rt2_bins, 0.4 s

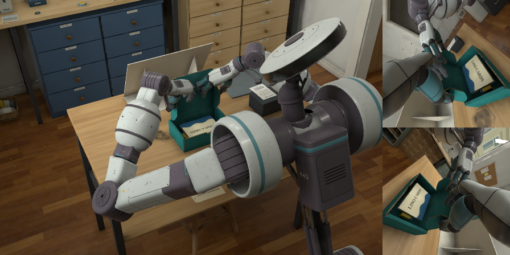R 677 -43 1043, 46 10 -88, 10 98 17, 55, tips 22 19 153, 30 94 155, 5 94 154. L 677 106 1043, 47 -10 -88, -11 98 -17, 55, tips 22 -19 154, 30 -94 154, 6 -95 155. Base. Camera -710 718 2101, 71 -34 -62, -45 -89 -2

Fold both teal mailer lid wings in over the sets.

0 128 128 128 128 128 128 172 128 130 128 128 128 128 128 128 128 128 128 128 128 128 128 174 127 126 127 128 128 128 128 128 128 128 128 128
